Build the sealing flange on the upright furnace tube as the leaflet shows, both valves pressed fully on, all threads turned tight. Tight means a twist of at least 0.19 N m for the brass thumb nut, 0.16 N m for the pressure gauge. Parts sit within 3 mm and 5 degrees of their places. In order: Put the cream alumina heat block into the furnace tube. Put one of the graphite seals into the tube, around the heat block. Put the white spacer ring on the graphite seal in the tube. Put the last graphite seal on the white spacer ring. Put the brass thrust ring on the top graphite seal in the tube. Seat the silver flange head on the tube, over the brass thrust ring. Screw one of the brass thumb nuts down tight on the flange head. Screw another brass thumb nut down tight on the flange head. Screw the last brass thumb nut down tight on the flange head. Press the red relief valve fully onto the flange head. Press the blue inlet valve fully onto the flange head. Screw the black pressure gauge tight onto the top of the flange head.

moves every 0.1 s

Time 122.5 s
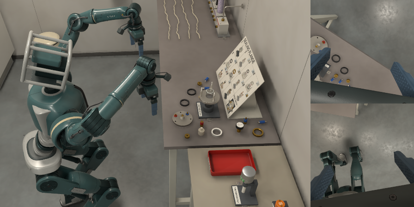C544 R488750507500600500540500408110e444713449 L472747606500600500461500592110e400711618

hold
B502500496
B506499487
B511498474
B517497461
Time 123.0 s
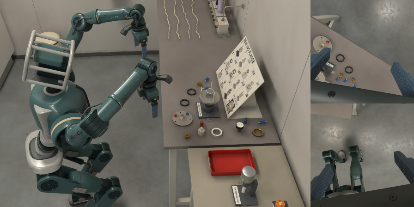C544 R490750502500600500535500406110e443713447 L478747601500600500465500594110e405711617

B522496449
B527494439
B530493431
B532493426
B533493423
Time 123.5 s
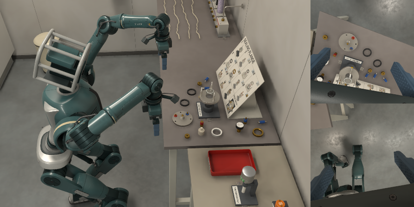C544 R494750480500600500514500401110e436714435 L504747579499600500486500599110e438711609

B534492422
B533492424
B530493429
B527494435
B524495443
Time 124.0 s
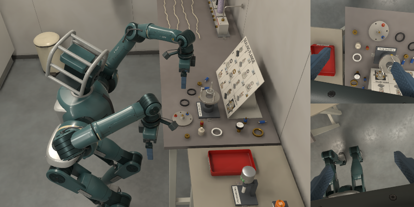C544 R492750449500600500485500401110e424714423 L530747541499600500515500599110e473711591

B520496454
B515497466
B509499479
B504500491
hold
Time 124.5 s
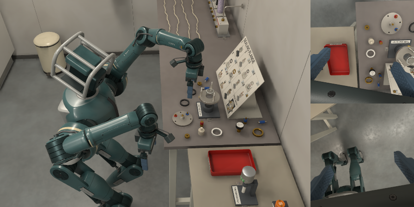C544 R490750439500600500476500403110e419714419 L536747528500600500524500597110e486711580

hold
hold
hold
L503511502500500500460
L506524505500500500460e511509513
L511537507500500500460
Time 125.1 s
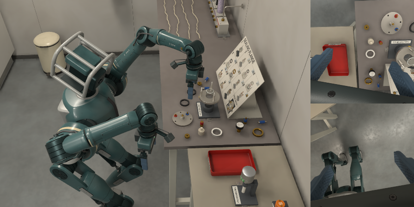C544 R490750439500600500476500403110e419714420 L537751529500600500524500597098e488712583

L513544508500500500460e517517519
L513547509500500500460e518519519
L513548509500500500460e517520517
L513548509500500500460e518524516
L513549509
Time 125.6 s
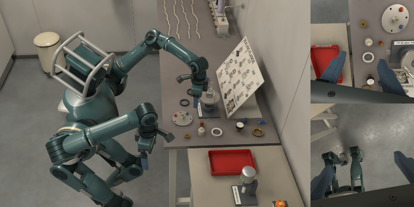C544 R490750439500600500476500403110e419713419 L544776533499600500524500597053e497723592

L513549509
L513549509
L512548508
L512549508e514528508
L512548509e513528507
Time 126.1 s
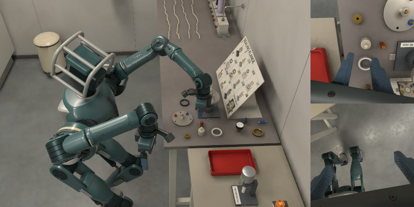C544 R490750439500600500476500403110e419713419 L550802538499600500524500597031e504735596

L512546508e510524504
L509537506500499499500e507516501
L505528503e505512500
L502515501e502506500
hold
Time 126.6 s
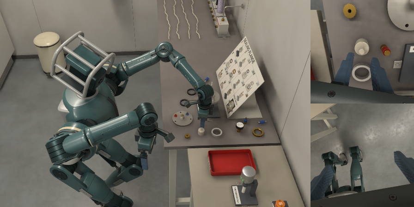C544 R490750439500600500476500403110e419713420 L554819540500600500523500597031e508744597

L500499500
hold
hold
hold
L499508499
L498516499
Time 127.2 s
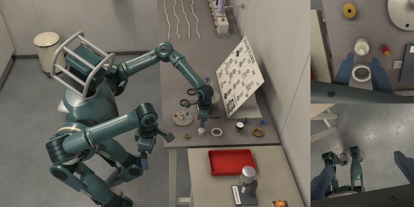C544 R490750439500600500476500403110e419713420 L554820540500600500523500597031e508744597

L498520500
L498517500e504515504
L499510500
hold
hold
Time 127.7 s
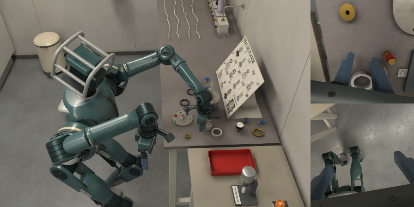C544 R490750439500600500476500403110e419714420 L553827540500600500523500597031e510749598

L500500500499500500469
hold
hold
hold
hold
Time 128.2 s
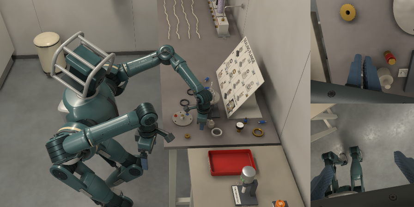C544 R490750439500600500476500403110e419714420 L553827540500600499523501597001e510749598

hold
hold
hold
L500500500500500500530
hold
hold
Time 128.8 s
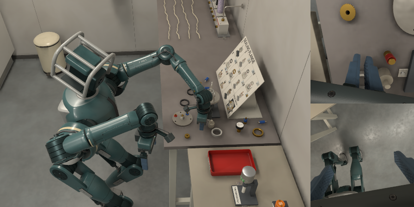C544 R490750439500600500476500403110e419714420 L553827540500600499523501597014e510749598

hold
hold
hold
L500496500
L500488500
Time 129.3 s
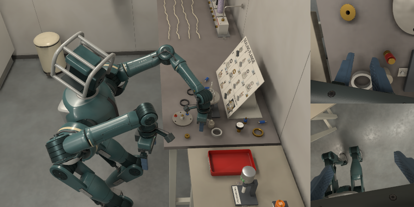C544 R490750439500600500476500403110e419714420 L553826540500600499523501597030e510749598

L500482500
L500481500
L500486500
hold
hold
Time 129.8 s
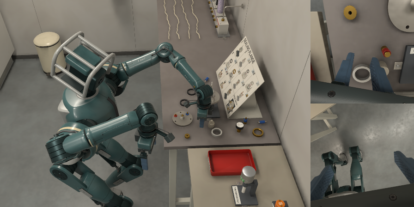C544 R490750439500600500476500403110e419714420 L553819540500600499523501597030e509746599

hold
L500500500500495500500
L500500500500490500500
L500500499500488500500
L500500499500489500500
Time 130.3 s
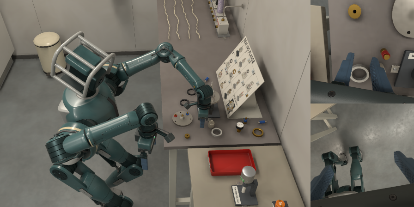C544 R490750439500600500476500403110e419714420 L553819540500600499510501600030e509746599

L500500500
L500500501500498500500
hold
hold
L502489501500493500500
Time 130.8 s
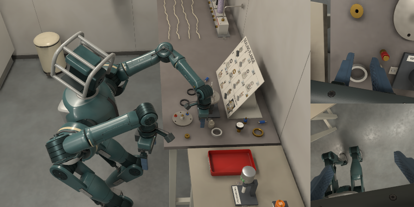C544 R490750439500600500476500403110e419714420 L553819540500600500505500600030e508746599

L504479503500484500500
L510474508500476500500e495486498
L516477513500470501500
L520487517500467501500
L521500519500467500500
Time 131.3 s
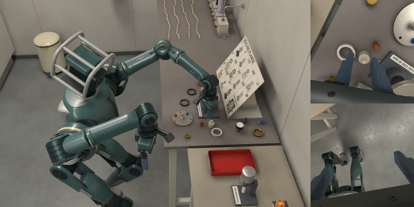C544 R490750439500600500476500403110e419714420 L559809545500600499462500593030e507741598

L521513520500467500500e505514503
L519521519500468500500e506518504
L513524514500475500500
L508521509501482500500
L504512504501491500500
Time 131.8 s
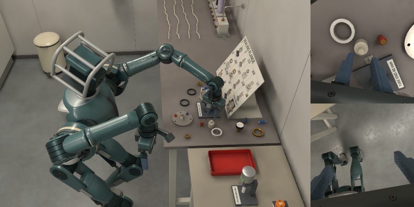C544 R490750439500600500476500403110e419713420 L568819554499600500422499562030e509748599

L502505501500497500500
hold
hold
L500508498500500499500
L499516497
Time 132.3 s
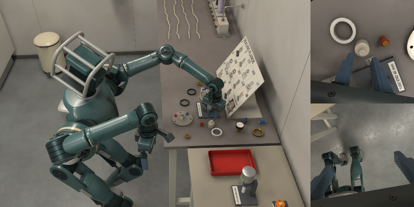C544 R490750439500600500476500403110e419713420 L568820554500600500421500561030e510749599

L499520498
L500516499
L500509499
L500504500
hold
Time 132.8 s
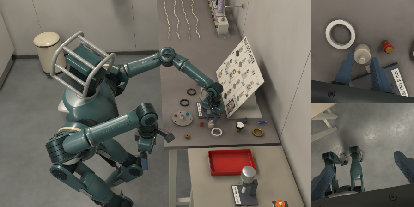C544 R490750439500600500476500403110e419713420 L568827553500600500421500561030e511752598

L500500500500500500470
hold
hold
hold
hold
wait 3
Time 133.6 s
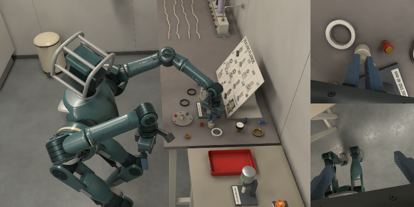C544 R490750439500600500476500403110e419713420 L568827553500600500421500561011e511752598

hold
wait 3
L500488500
L499475499
L497461496
L495454493
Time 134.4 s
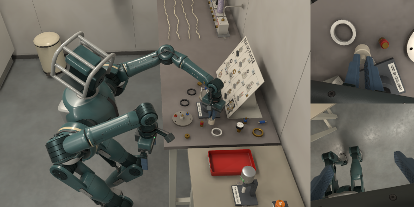C544 R490750439500600500476500403110e419713420 L567820553500600500421500561010e509748599

L495450496
L496448501
L498449506
L499449509
L499451515
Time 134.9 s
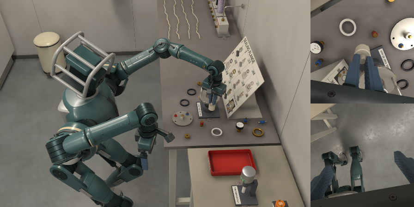C544 R490750439500600500476500403110e419713420 L566793553500600500421500561010e505738599

L500456523500499500500
L502466534
L503478543e491493517
L504490549e491497522
L504499549
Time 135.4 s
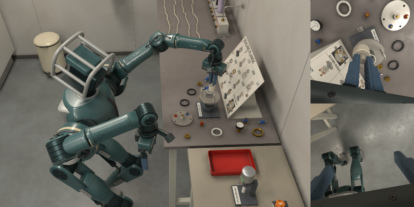C544 R490750439500600500476500403110e419714420 L567775571500600500420501561010e501734606

L504507539
L503510526
L501507512
hold
hold
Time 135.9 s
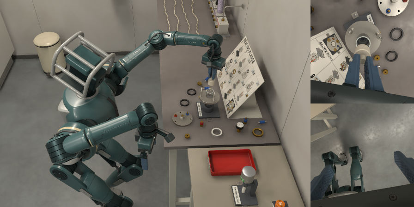C544 R490750439500600500476500403110e419713420 L568778584500600500420500560010e499736613

L500500499
L500502499
L500511500
L500521500
L499525501
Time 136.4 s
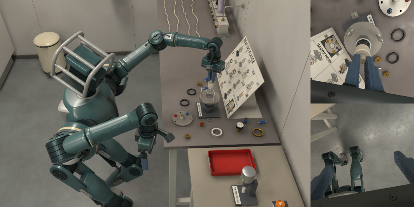C544 R490750439500600500476500403110e419713420 L568784584500600500420500561010e499737614

L499523500
L499517500
L500512500
L500510500
L500511500
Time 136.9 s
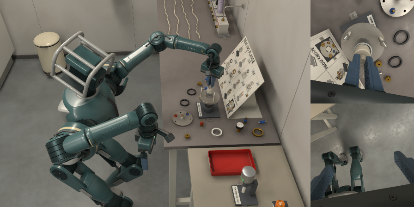C544 R490750439500600500476500403110e419713420 L567792584500600500420500561010e500741617

L500514500
L500516500
L500517500e501503501
L500516500
L501509500
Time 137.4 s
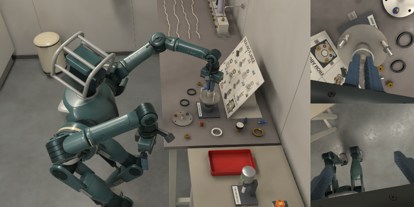C544 R490750439500600500476500403110e419714420 L567800584500600500420500560010e500743618

hold
hold
hold
L500499500500500500512
hold
hold
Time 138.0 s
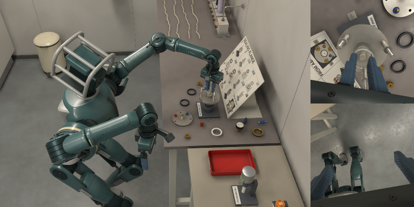C544 R490750439500600500476500403110e419714420 L567800584500600500420500560022e500743618

hold
hold
hold
L500489500
L500478500
L499474502
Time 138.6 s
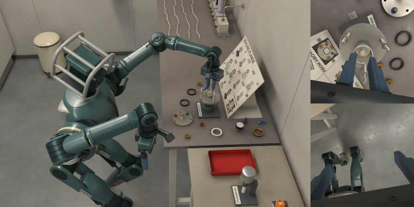C544 R490750439500600500476500403110e419714420 L567794584500600500420500561022e500742617

L497478508500501500540
L493482522500502500540
L489486536501503500540
L486491545500504500540
L484497549500506500540e479503530
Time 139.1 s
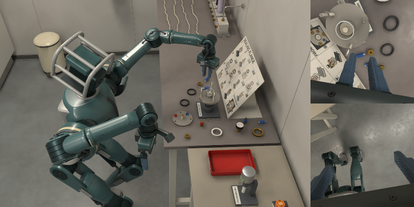C544 R490750439500600500476500403110e419714420 L562787600500600500424501565022e494741626

L483507548500507500540
L482516544501507500540
L481529535500507501539
L483539526500507501500e483528526
L485546518500506500500
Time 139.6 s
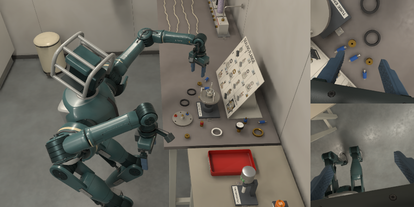C544 R490750439500600500476500403110e419714420 L553800619500600500433500574067e483749641

L487549512500506500500
L488551509501506500500
L490549506501505500500
L493540504500504500500
L495529503e498515504
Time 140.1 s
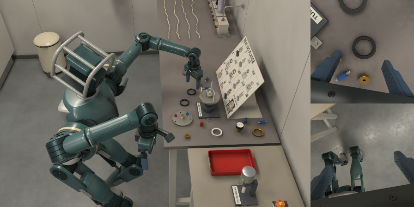C544 R490750439500600500476500403110e419714420 L548824623500600500440500580074e477760648

L498515501500501500500e499509502
hold
hold
hold
L499511501
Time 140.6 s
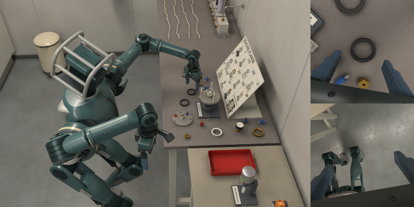C544 R490750439500600500476500403110e419713419 L548826623500600500440500580074e477762648

L499521501
L499526501
L499522500
L499514500
hold
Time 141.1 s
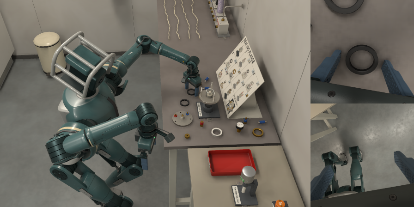C544 R490750439500600500476500403110e419713419 L547837623500600500440500580074e478765648

hold
L500500500499500500460
L500500500499500500460
L500500500500500500460
L501499500500500500460
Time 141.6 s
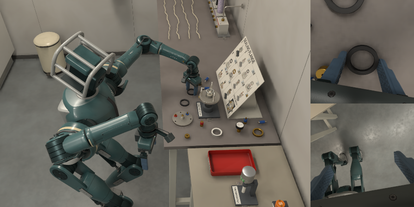C544 R490750439500600500476500403110e419713420 L547837623500600500440500580055e478765648

L500500500500500500490
L500500500500500500490
L500500500500500500490
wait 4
L500487500
L500472499500499500500
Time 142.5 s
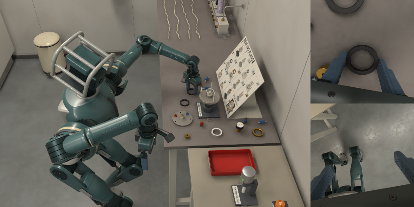C544 R490750439500600500476500403110e419713420 L547835623500600500440500580055e478765648

L502457497500495500500
L504448496500492500500
L506444493500490501500e507482493
L508444491500489501500e510480490
L511445487501488500500e513477486
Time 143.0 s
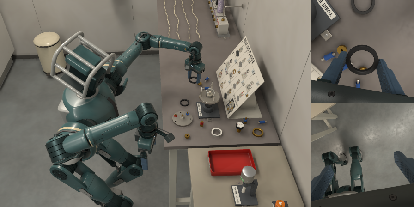C544 R490750439500600500476500403110e419713420 L549812621500600499431500572055e479758646

L512447484500488500500
L513451478500489500500
L515455471500490500500
L518468461500494500500
L520482454500497500500
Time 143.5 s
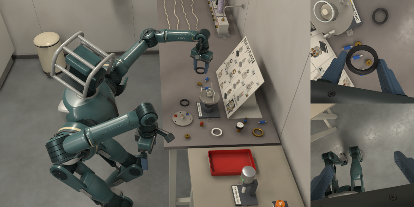C544 R490750439500600500476500403110e419713420 L557785607500600500418500557055e489746634

L522496450
L521506451
L517512461e518497472
L512513473
L506509488
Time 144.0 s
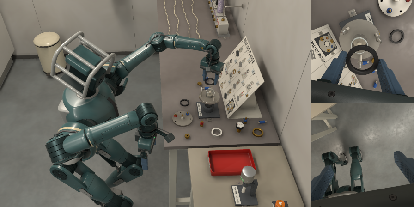C544 R490750439500600500476500403110e419713420 L566786586500600500417500556055e500743618

L502504496
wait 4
L500500501
hold
L500500501
hold
hold
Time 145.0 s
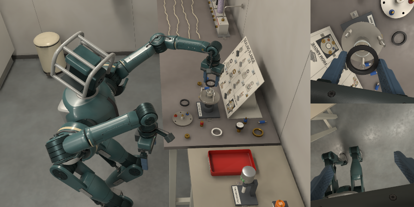C544 R490750439500600500476500403110e419713419 L567788584500600500417500556055e500743618

L500512500
L500524499
L500527500
L500521500
L500516500
